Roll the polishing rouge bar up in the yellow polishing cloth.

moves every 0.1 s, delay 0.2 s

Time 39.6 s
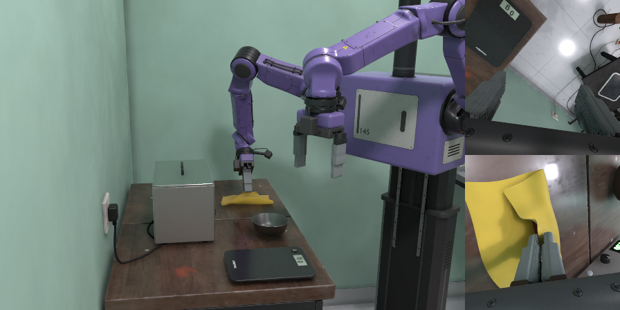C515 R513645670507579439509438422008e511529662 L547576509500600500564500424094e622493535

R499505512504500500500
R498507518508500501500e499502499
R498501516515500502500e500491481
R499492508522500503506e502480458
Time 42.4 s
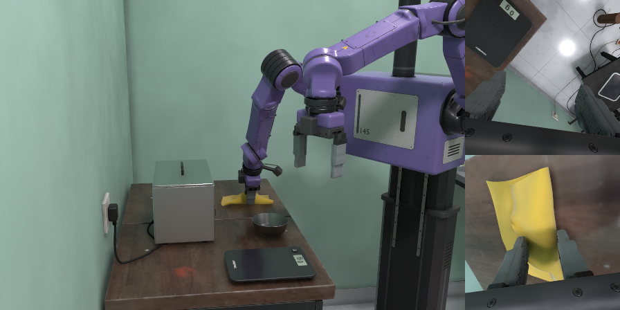C515 R514648664495590543511543410040e533528597 L547576509500600500564500424094e622492535

R499504502481500499495
R499503500482500499500
R500503499487500499500
R500502498492500499500
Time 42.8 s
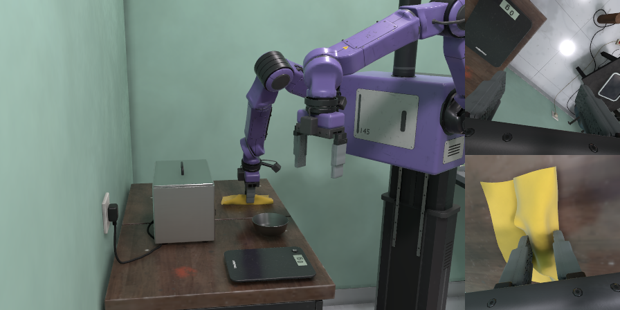C515 R514649666497596527511527404030e528530601 L547576509500600500564500424094e622492535

hold
hold
R500500499500500500490
R500500500500500500490
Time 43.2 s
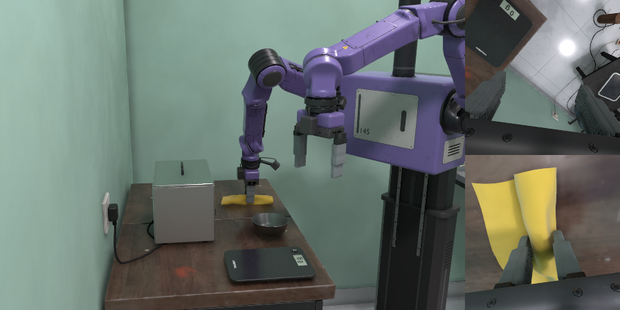C515 R514650665498598517511517402030e524528606 L547576509500600500564500424094e622492535

hold
R500502500500500500492
hold
hold
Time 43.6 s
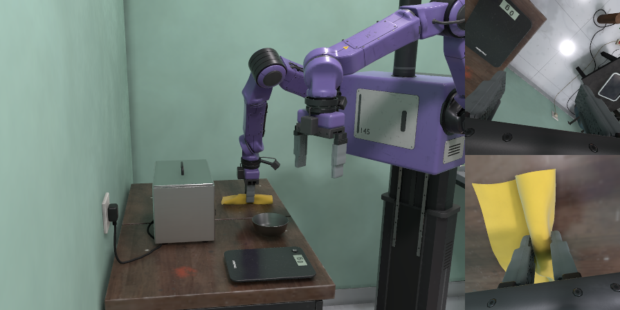C515 R514649665498598517511517402025e524528607 L547576509500600500564500424094e622492535

R500502500500500500504
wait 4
R500501502492500499500
R500500503483500498500
R499500504477500497500
R499500504475500497500
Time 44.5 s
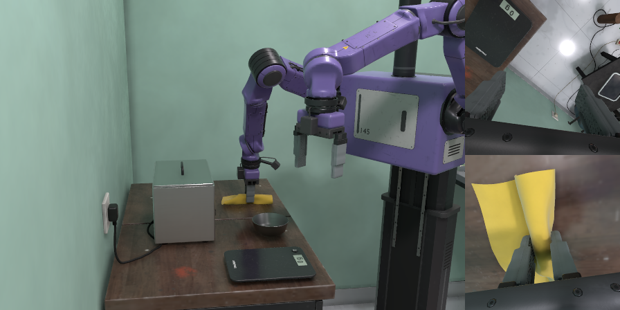C515 R514649665498599515511516402025e523527608 L547576509500600500564500424094e622492535

R499500504475500497500
R499500504476500497500
R500500504476500497500
R500500503476500497500
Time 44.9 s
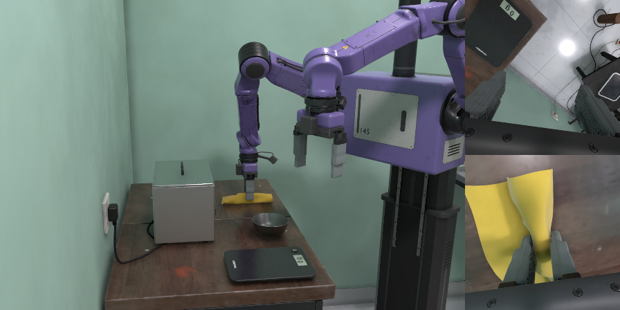C515 R514649666501599486512486402024e514524628 L547576509500600500564500424094e622492535

R500500503475500497500
R500501504475500497504
R500502504476500497500
R500501505478500497510
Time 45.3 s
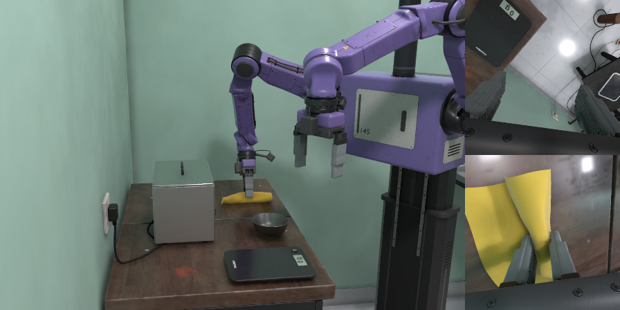C515 R513648668505591458511458410023e510527648 L547576509500600500564500424094e622492535

R500501507490500499500
R499501508503500500500
R499501509514500502496
R499501510517500502500e499489474
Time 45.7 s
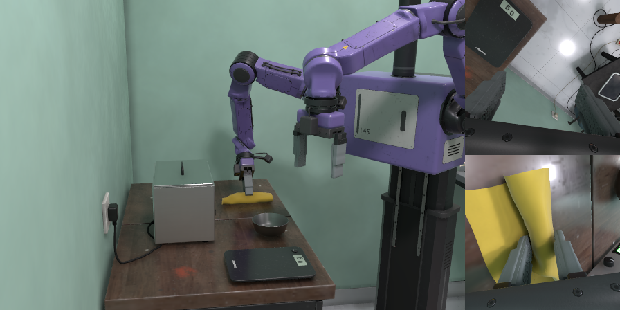C515 R513649669508577436509436424032e510533664 L547576509500600500564500424094e622492535

R499501510517500502506e500489475
R499501510515500502512
R499501510514500501500
R499501509512500501504
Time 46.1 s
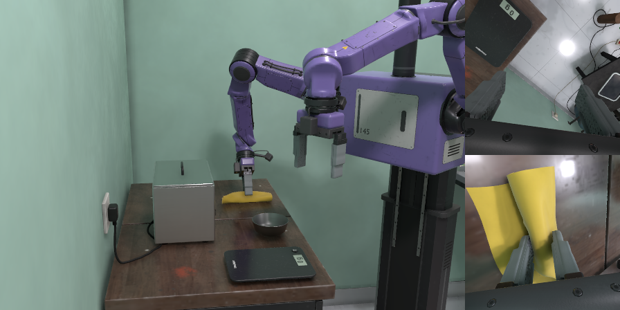C515 R513649673506587451510450414034e509530656 L547576509500600500564500424094e622492535

R499498506508500501500
R500495503
R500493501502501500500
R500491500502504501506
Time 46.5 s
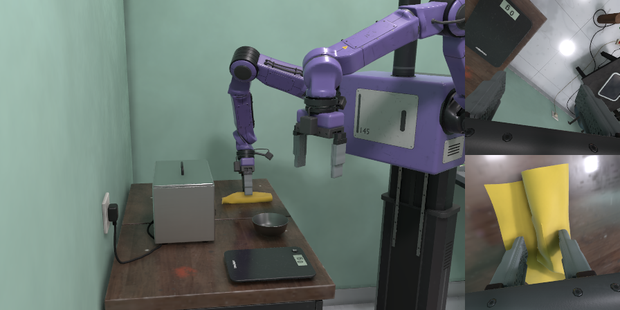C515 R512649676504593464511464407044e510528649 L547576509500600500564500424094e622492535

R498490499506513503500
R498489499511523506508
R497488498515529507500
R498488497516532508509
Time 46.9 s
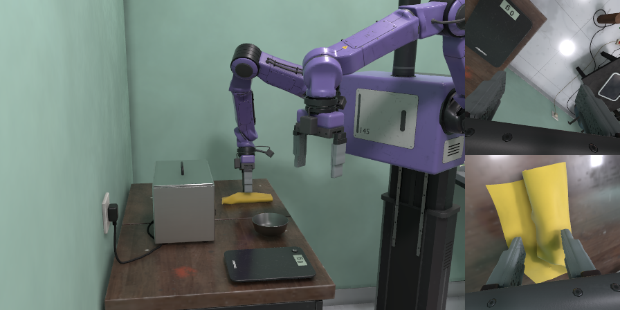C515 R512646676501594467506467406050e511525646 L547576509500600500564500424094e622492535

R498489496516532508500
R499490495516532508508
R499491494516532508500
R500492493516532508508
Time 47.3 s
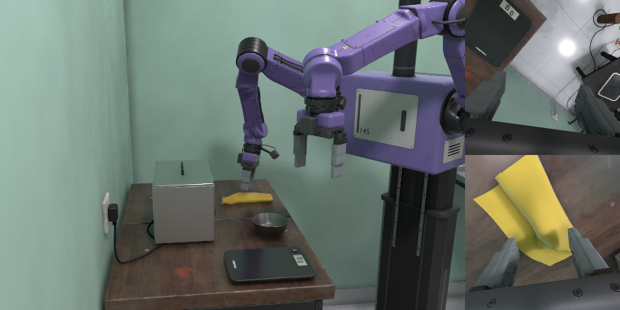C515 R511642675483598489472484405067e515521632 L547576509500600500564500424094e622492535

R501493492516532508500
R502495492517532508509
R502497492517532508500
R503498492516531508500
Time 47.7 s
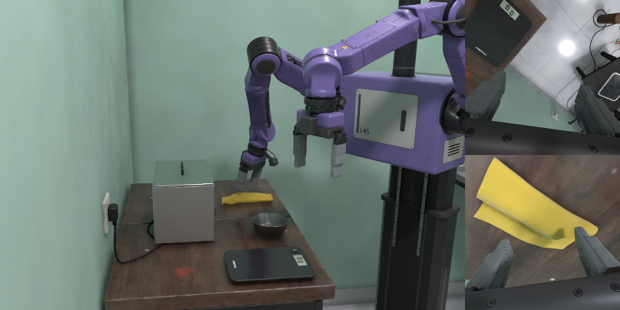C515 R511639673475595517438497422083e524520613 L547576509500600500564500424094e622492535

R503500493516531508500
R503502495516532508500
R503504497516532508500
R504504499515530507500
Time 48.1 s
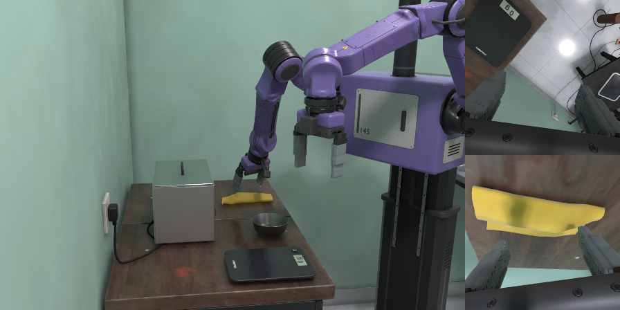C515 R512638670478587545413503452092e536523597 L547576509500600500564500424094e622492535

R503503500511521505500
hold
hold
hold
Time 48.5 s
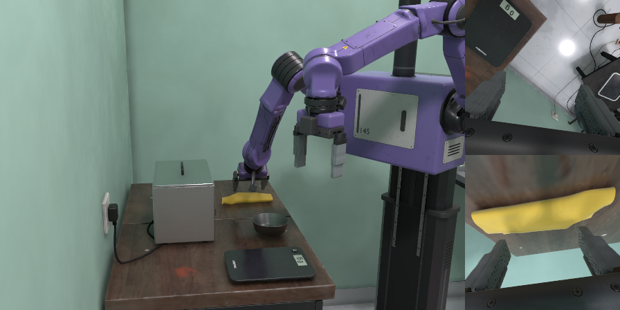C515 R513640670491575565401500486092e540530591 L547576509500600500564500424094e622492535

hold
hold
hold
R500511501
R500521501
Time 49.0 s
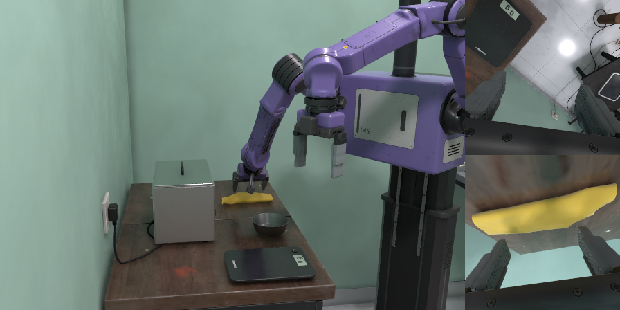C515 R513640670492574567401500489092e541531590 L547576509500600500564500424094e622492535

R500528501
R500526500
R500517500
hold
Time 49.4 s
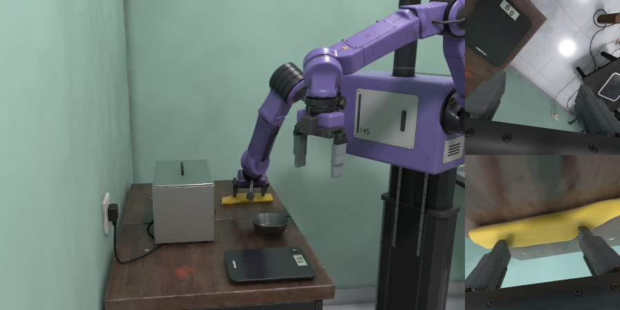C515 R513647670492574567401500489092e539537589 L547576509500600500564500424094e622492535

hold
R501500500499500500490
R500500500500500500490
R500500500500500500500
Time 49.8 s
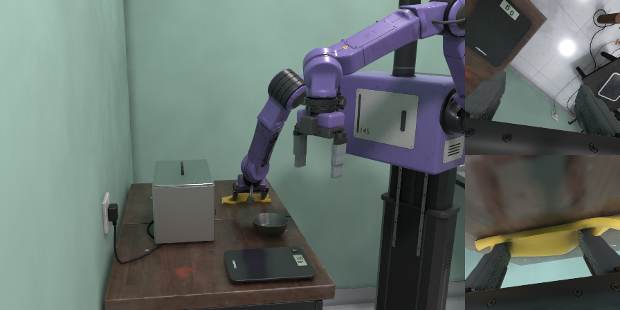C515 R513650670492574567401500489092e538541589 L547576509500600500564500424094e622492535

R499500500500500500497
R500500500
hold
hold
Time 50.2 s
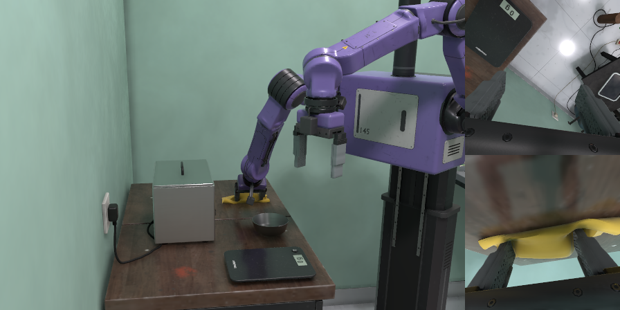C515 R513650670492574567401500489079e538541589 L547576509500600500564500424094e622492535

R500500500500500500490
hold
hold
hold
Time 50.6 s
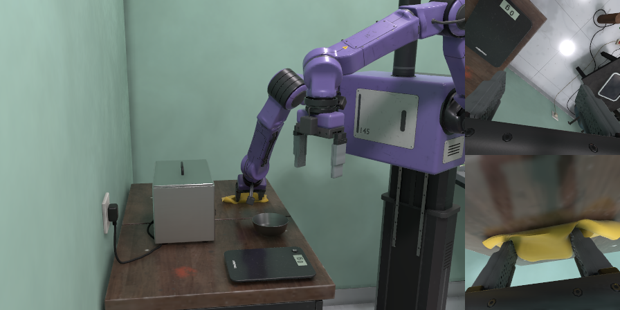C515 R513650670493574567401500489072e538541589 L547576509500600500564500424094e622492535

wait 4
R499494503485500499500
R498489505471500497500
R499487507460500496500
R500491506459500495500
R502494505464500496500
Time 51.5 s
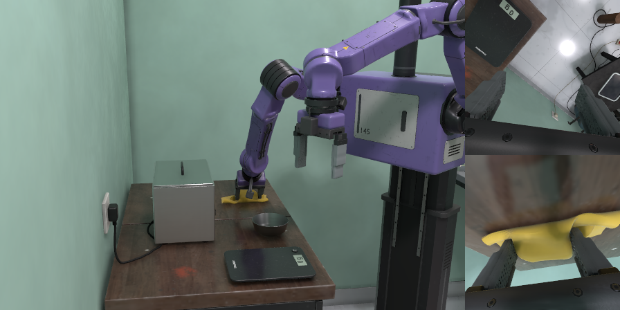C515 R513648671494583555401500489072e529530599 L547576508500600500564500424094e622492535

R503497503471500497500
R503499502478500498500
R501499502481500498500
R501499502482500497500e533506581
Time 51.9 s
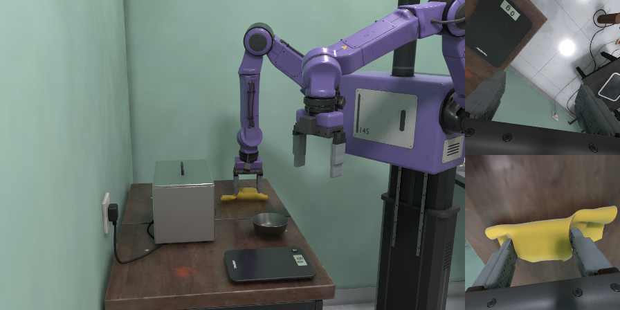C515 R512645673498599513401500488072e521508652 L547576510500600500564500423094e622492535

R502500502483500497500e525508555
R501501502485500497500e512507527
R500500501487500499500e503506510
R498499500488500499500e500506506
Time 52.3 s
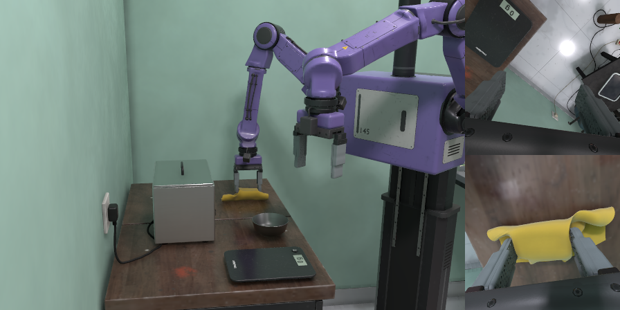C515 R513645674502600490401500488072e531508682 L547576509500600500564500424094e622492535

R498499501488500499500e500506507
R498500502488500499500e499508508
R500500502487500499500e499509508
R500500503486500499500e498512510
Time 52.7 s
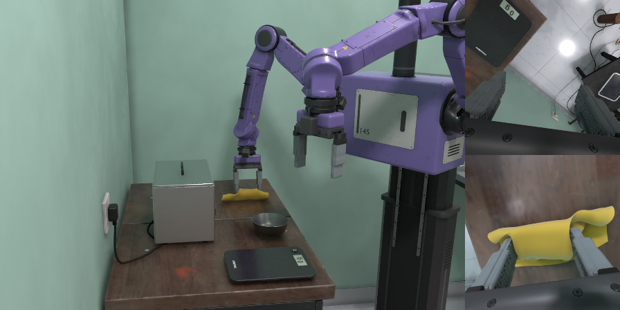C515 R513645674504597475401501489072e532510686 L547576509500600500564500424094e622492535

R500502504476500498500e495525517
R499505505466500496500e489544523
R499507507457500495500e485563526
R498506508457500495500e487571524
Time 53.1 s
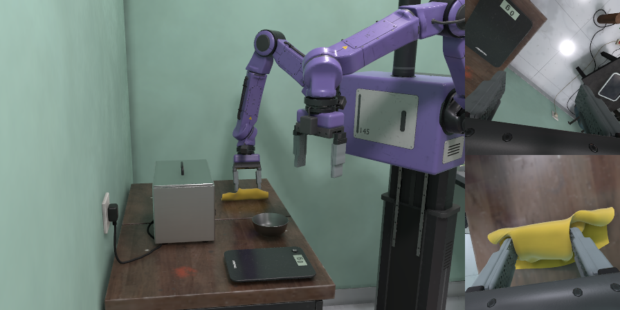C515 R513645675505590457401500488072e531515689 L547576509500600500564500424094e622492535

R500506507470500497500e492555516
R501506503485500499500e496532507
R501505499e497513501
R502504498500500500521e497505498
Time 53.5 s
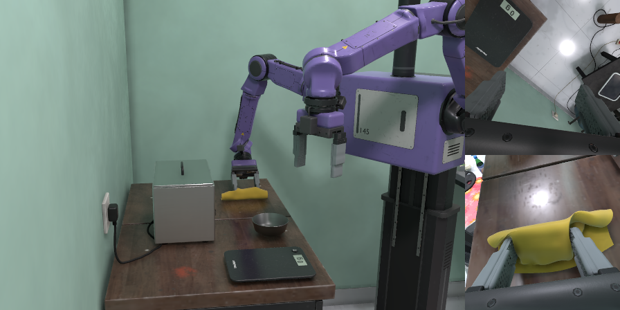C515 R512647678510559420401500488072e527537698 L547576509500600500564500424094e622492535

R501503500e497501497
R500502501e497499496
R499499503e497498496
R500496504e496498495
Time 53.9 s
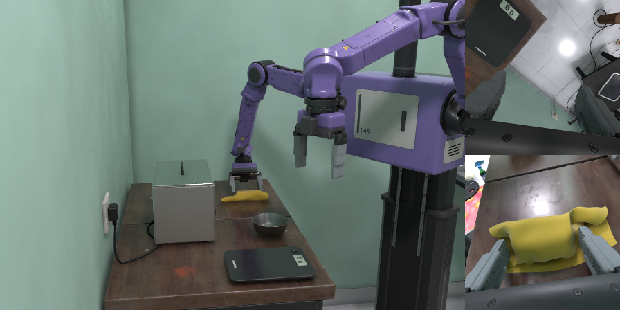C515 R512649678509556418401499488093e526540698 L547576509500600500564500424094e622493535

R499490509e495495493
R499486513501499500500e494491490
R501486513506490504500
R503488509512479509500
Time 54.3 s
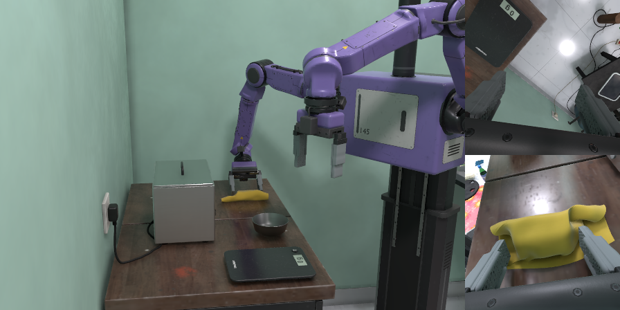C515 R512647680509556418401499488093e524540696 L547576509500600500564500424094e622492535

R503489504516471512500
R503489501518469513500
R504489498518469513500
R504490495518468514494
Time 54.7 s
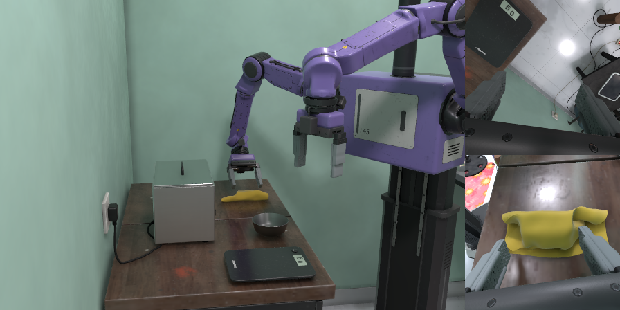C515 R513643683520566428405493468093e521532689 L547576509500600500564500424094e622492535

R503491494518468514500
R502493492518468514493
R501495491519469513500
R501496489519469513492
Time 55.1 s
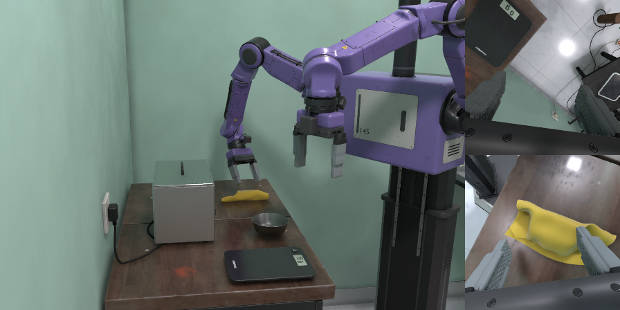C515 R514640682530584455427490433087e518519673 L547576509500600500564500424094e622492535

R500498489518469513500
R500500489518469513493
R499502491518469514500
R498504492518469514492
